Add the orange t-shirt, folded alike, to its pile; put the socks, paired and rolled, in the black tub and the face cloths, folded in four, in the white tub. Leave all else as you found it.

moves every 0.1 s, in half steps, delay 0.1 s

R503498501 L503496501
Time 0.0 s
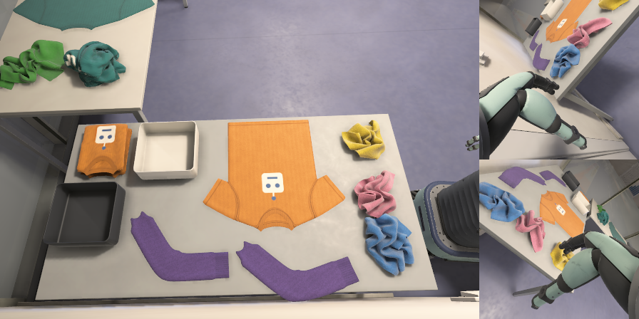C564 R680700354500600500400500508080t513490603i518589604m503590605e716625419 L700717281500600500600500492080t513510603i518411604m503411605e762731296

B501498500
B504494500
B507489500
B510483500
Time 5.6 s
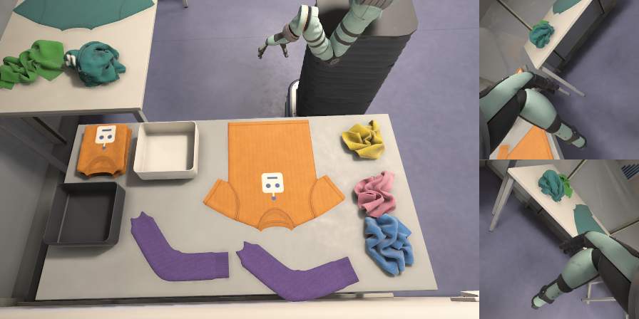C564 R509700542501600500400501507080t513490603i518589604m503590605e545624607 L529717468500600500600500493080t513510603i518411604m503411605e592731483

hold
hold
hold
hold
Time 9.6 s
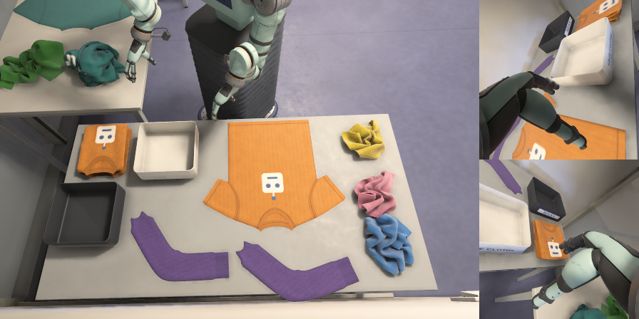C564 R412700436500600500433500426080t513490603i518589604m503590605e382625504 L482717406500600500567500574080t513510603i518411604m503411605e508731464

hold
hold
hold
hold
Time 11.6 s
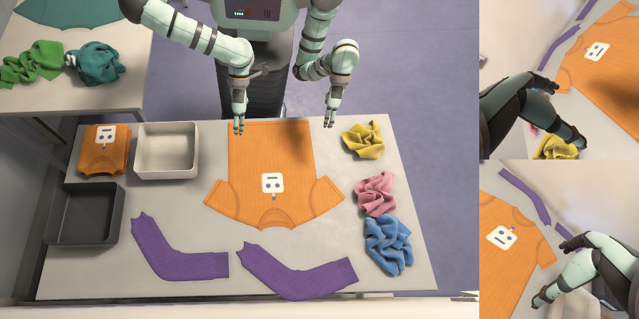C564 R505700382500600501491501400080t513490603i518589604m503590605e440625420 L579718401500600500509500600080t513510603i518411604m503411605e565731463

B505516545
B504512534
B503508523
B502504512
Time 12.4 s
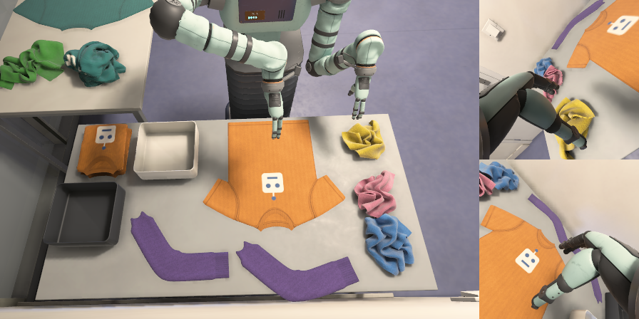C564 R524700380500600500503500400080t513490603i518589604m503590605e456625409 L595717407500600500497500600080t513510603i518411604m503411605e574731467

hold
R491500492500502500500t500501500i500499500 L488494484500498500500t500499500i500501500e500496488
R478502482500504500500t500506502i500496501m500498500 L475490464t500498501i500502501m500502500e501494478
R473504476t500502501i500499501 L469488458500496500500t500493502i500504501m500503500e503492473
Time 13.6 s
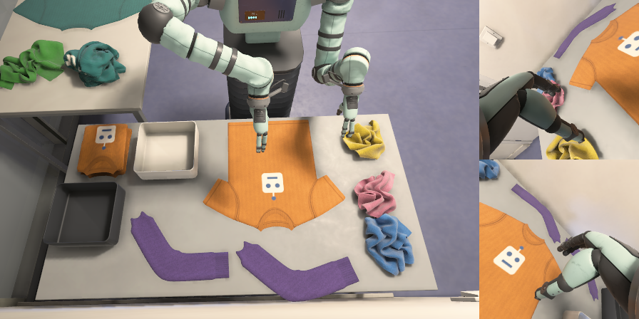C564 R512703367500600500495500400071t513499605i518582606m503585605e447628409 L580714384500600501490499600071t513502606i518420607m503416605e579726452

R476502479500504500500t500503500i500497500m500497500 L473490460498498501500t500495501i500499500m500502500e505484469
R476504479500504500500t500497499i500501499 L473490460498496501500t500505498i500493498e505482469
R476504479498504501500t500504500i500497500m500498500 L473488460498496501500t500502499i500500499m500502500e504480467
R476502479498504501500t500499499i500501500m500498500 L473488460498496501500t500495500i500504500m500503500e503480466
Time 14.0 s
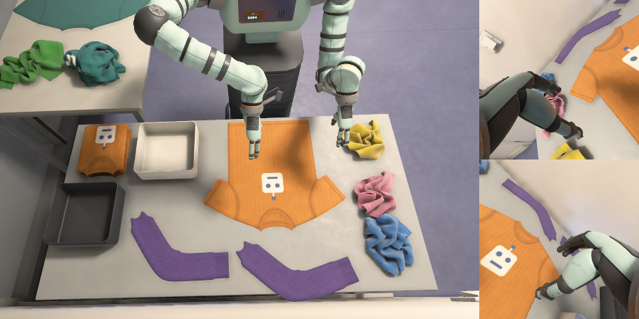C564 R506705362500600500492500400069t513499605i518580605m503582605e444630409 L574712374500600501488499599070t513501605i518418606m504418605e581722445

R476502479500504500500t500505500i500496500m500498500 L472490459t500501499i500497499m500502500e500480468
R476502479500504500500t500499500i500499500m500498500 L470490460500496500500t500500499i500496498e487478469
R476502479500504500500t499500500i500498500m500497500 L473488460t500501499i500495498m500502500e474478471
R476504479500504500500t500499500m500498500 L473488460498498501500e469480474
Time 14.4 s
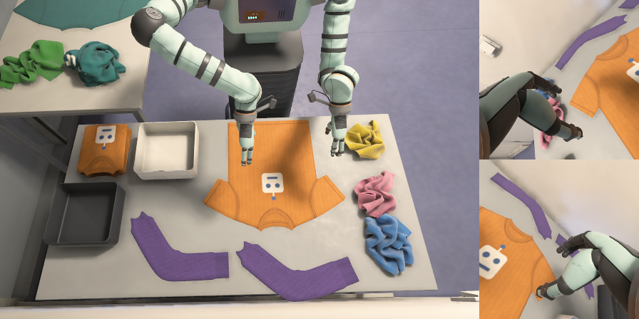C564 R501706356500600501489501401065t513501605i518578605m504579605e441632409 L568710365500600501485499599067t513500604i517420607m504421605e579717438

R476502479t500501500i500499500m500497500 L471490461498496501500t500498500i500500498m500503500e469478474
R476502479497504499500t500505500i500496500 L473490460497496499500t500496501i500500499m500501500e471476473
R476502479t500501500i500498500m500498500 L473488460497496499500t500488501i500499500m500503500
R476504479500504500500t500504500i500497500m500498500 L473488460t500499500i500496499m500502500
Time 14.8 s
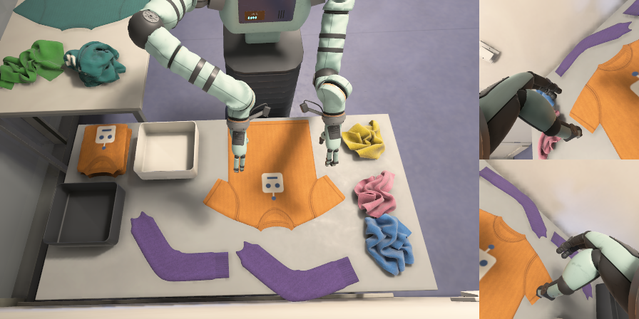C564 R497707352500600500487500401061t513503605i518576605m504577605e440633410 L562709356500600500483500598063t513497605i517421606m504423605e574713434

R479502480500504500500t500500499i500501500m500499500 L474490462500498500500i500501499e485472474
R487500489 L485492478i500504499e499482482
Rt500499500i500501500 L497494495498498501500t500496500i500502500m500502500e501494495
Lt501482499i500504501m500506499
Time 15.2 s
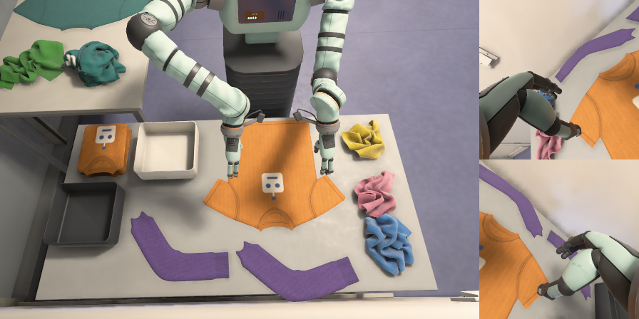C564 R493708348500600500485500401059t513504604i518576605m504576605e438635410 L558708349500600501481499598060t513496605i517422606m504425605e571708429

Lt500501500i500501499m500499500
L500498504i500500499m500498500
hold
R501496502 Lt500502500m499500500
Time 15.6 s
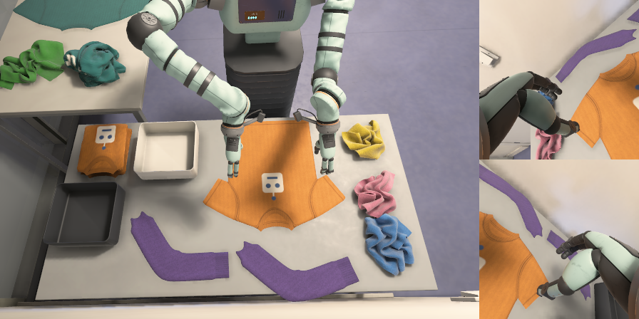C564 R493708348500600500485500401060t513503605i518576605m504576605e438634410 L558708350500600500480500598057t513494605i517423606m504425605e571708429

R502494503 L502496503t500502500i500502500m500499500
hold
hold
L500496504
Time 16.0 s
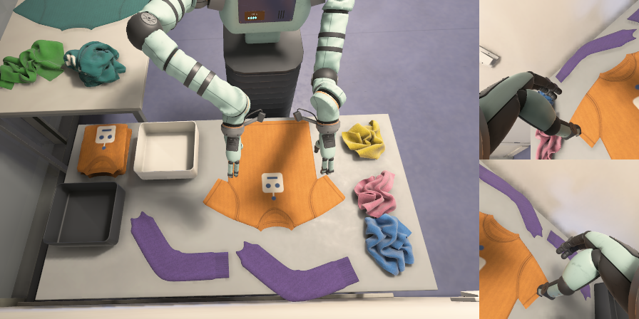C564 R493707348500600500485500401060t513503605i518576605m504576605e438634410 L558708350500600500480500598060t513496605i517424606m503424605e571708429

R499498503
R499502503 L501500502
R501516502e503516494 L501514502e500516496
R501532502e503532489 L501532502e502536492
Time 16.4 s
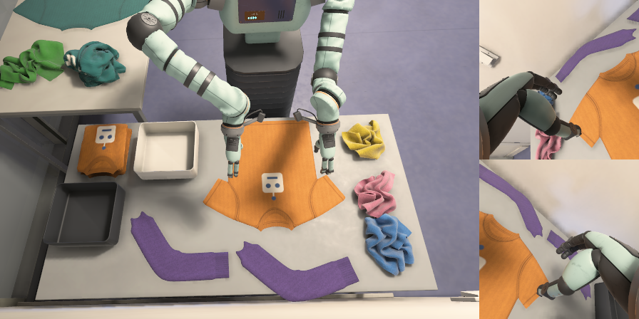C564 R493709348500600500485500401060t513503605i518576605m504576605e438635409 L558709350500600500480500598060t513497605i517424606m504424605e571710429

R500544500503500501500e501544486 L500546500502500499500e501550490
R501550497e500548484 L499550498e498554492
R501548502e498546485 L500548500e500556493
R500542504e497544486 L500542504e504554491
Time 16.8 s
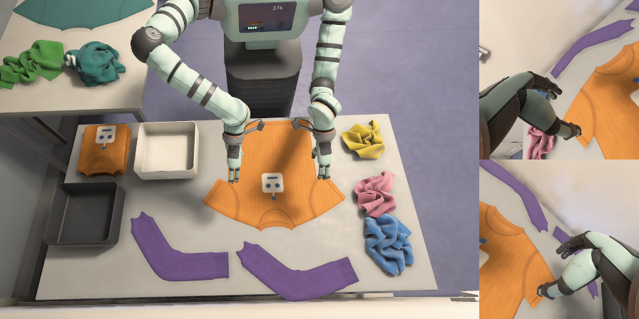C564 R493721348500600501485501401060t513503605i518576605m504576605e438645406 L558722349500600501481499598060t513497605i517424606m504424605e572722428

R500536504e497542486 L500534504e505550488
R499534503e497542486 L502534503e504548486
R501532502e497540486 L501534502e507548484
R501534502e496542484 L501534502e507550484
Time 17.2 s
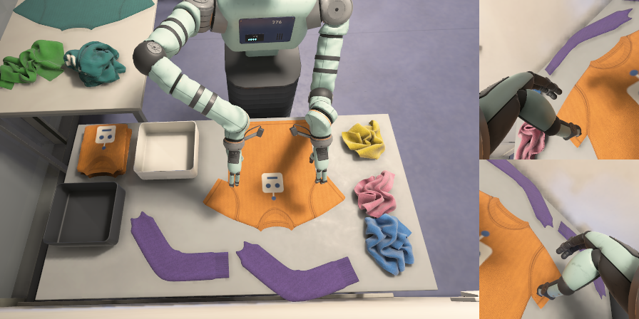C564 R493730348500600501485501401060t513503605i518576605m504576605e436654403 L558730350500600501481499598060t513497605i517424606m504424605e573733425

R499532503e494542485 L501532502e508550482
R500522504498500501500e491538489 L500520504e513544474
Re493524492 L500504504498500501500e516528475
R500494504 L500494504
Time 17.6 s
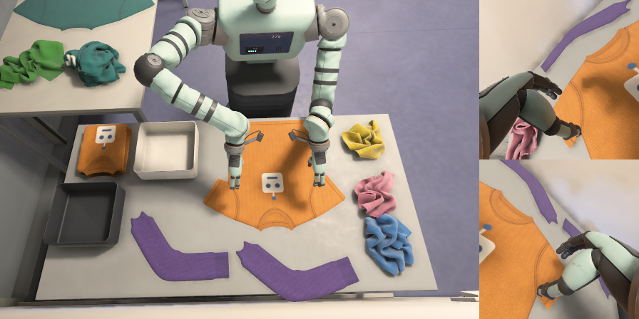C564 R493736348500600500485500401060t513503605i518576605m504576605e434661401 L558736350500600500481500598060t513497605i517424606m504424605e576743421

hold
hold
hold
hold
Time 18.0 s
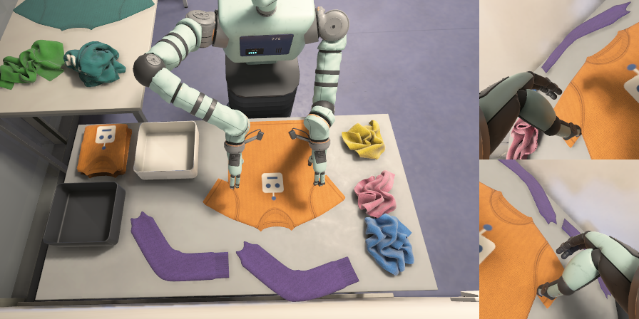C564 R493735349500600500485500401060t513503605i518576605m504576605e434660402 L558735350500600500481500598060t513497605i517424606m504424605e576743420

L502498499499500498500
R501498502 L508494498498504488500
L520488491493510472500
L533480481489518453500
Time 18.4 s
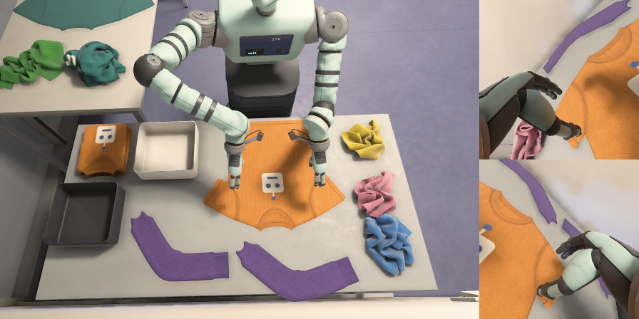C564 R493735348500600500485500401060t513503605i518576605m504576605e434660401 L559735349507600498483503599060t513497605i517424606m504424605e577742420

L545468474487524429500
L554450469488528406500
L558428464489530384500
L555402464492528362500e540474482
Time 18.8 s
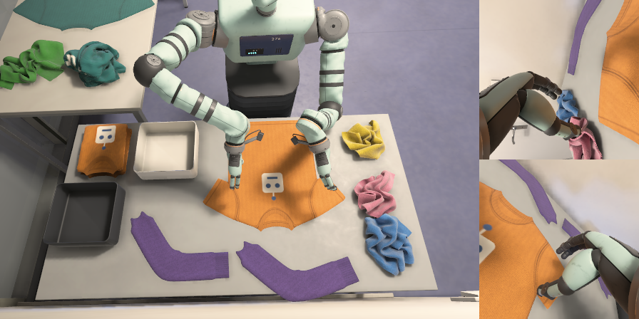C564 R493735348500600500485500401060t513503605i518576605m504576605e434660401 L572725342561578484508514599060t513497605i517424606m504424605e583739417

L539378468496524341500
L509358476502514319500
L470356487506498301500
L423374498505480283500e572448484
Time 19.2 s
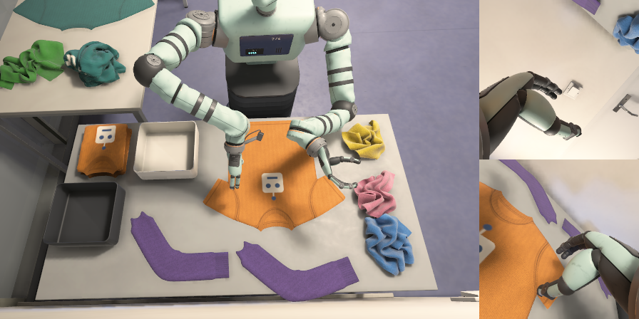C564 R493735349500600500485500401060t513503605i518576605m504576605e434660401 L576690334582450472522482596060t513497605i517424606m504424605e596730412

L375416507497464269500e578440488
L348480509484458272500e574436492
L347544507475466291500
L368586502475482319500
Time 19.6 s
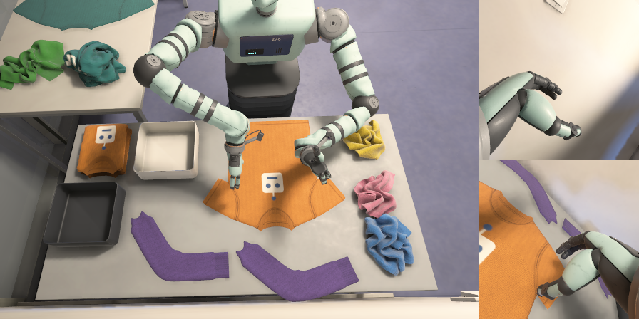C564 R493735348500600500485500401060t513503605i518576605m504576605e434661401 L545680336460410484470496595060t513497605i517424606m504424605e608721410

L394598496483500350500e529438490
L416594495498512379500e514442488
L438584496511518399500e504442484
L459574496521516412500e499444482
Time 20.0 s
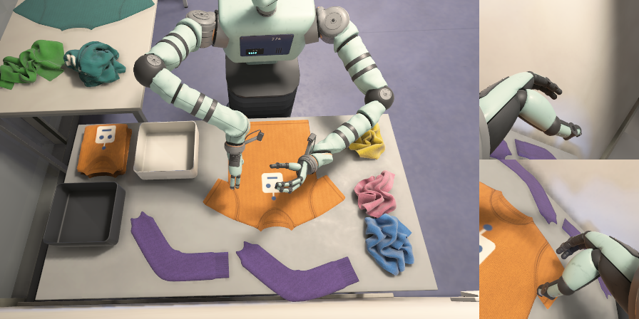C564 R493735349500600500485500401060t513503605i518576605m504576605e434660401 L520706335400497494493532595060t513497605i517424606m504424605e615705407

L478570499524510417500
L500564500524504422500
L521556500523498424500
L540548498520492426500e490450490
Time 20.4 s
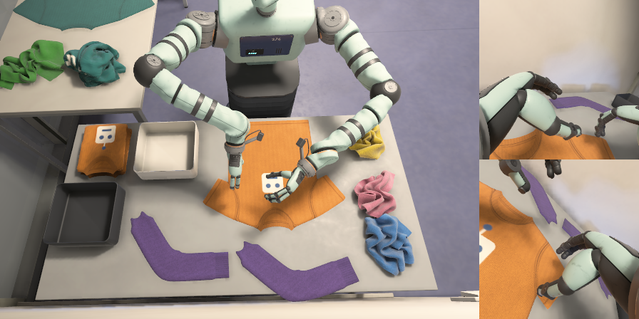C564 R493735348500600500485500401060t513503605i518576605m504576605e434661401 L520723333416553502511512599060t513497605i517424606m504424605e614694405

L557536495517488428500e491458492
L569524495514484432500e489460493
L575514494512482436500e490462494
L576500496508482442500e487464494
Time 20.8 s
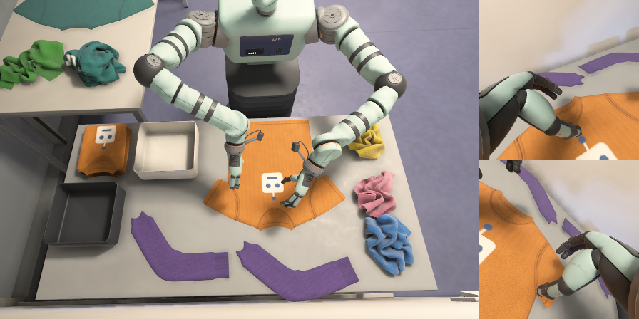C564 R493735348500600500485500401060t513503605i518576605m504576605e434661401 L534731332447585502503499600060t513497605i517424606m504424605e614687404

L574492497505482449500e491470496
L570482497504484454500e488474495
L562480499502486460500e488478495
L551478501502486467500e488484495
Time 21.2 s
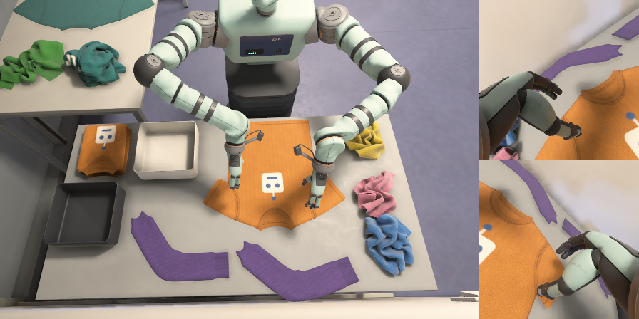C564 R493735349500600500485500401060t513503605i518576605m504576605e434660401 L553729330484599501488497599060t513497605i517424606m504424605e613678404

L540480502501488474500
L531482501500492479500
L519488501499496487500
L508494502
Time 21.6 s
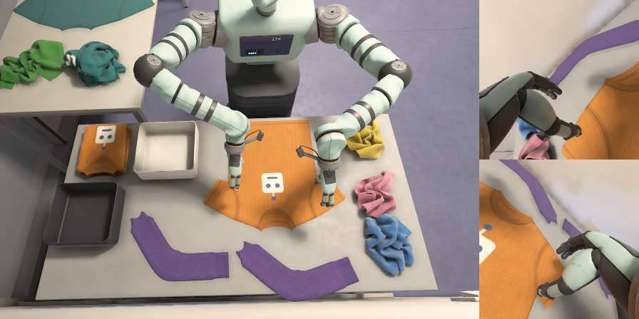C564 R493735349500600500485500401060t513503605i518576605m504576605e434661401 L560726330499600500481500598060t513497605i517424606m504424605e612675404

hold
L499496503
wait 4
L499496503
hold
hold
R501498502499500498500
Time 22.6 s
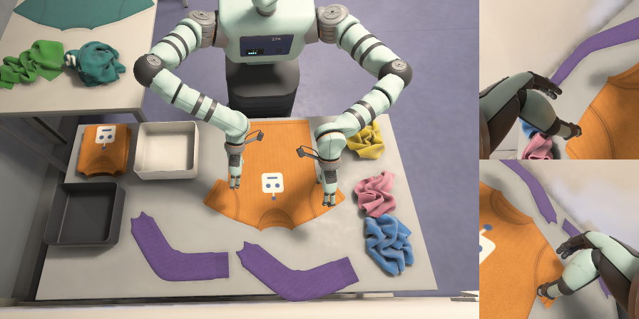C564 R493735349500600500485500401060t513503605i518576605m504576605e434661401 L561725330500600500481500598060t513497605i517424606m504424605e612674404

R505498504501502495500
R511500507506508487500e502508496
R519502512510512478500e503502498
R528504516515516470500e499506498
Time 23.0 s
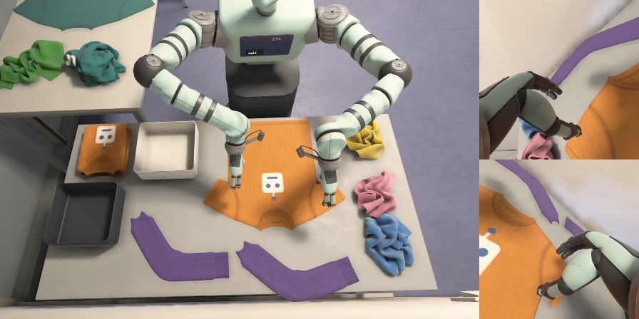C564 R496736350509599505480506402060t513503605i518576605m504576605e434661401 L561725330500600500481500598060t513497605i517424606m504424605e612674404

R539500519521522460500e496512498 L499496503
R547498522525528451500e496512498
R556488521530536444500e496512498
R564476519537544435500e495512499
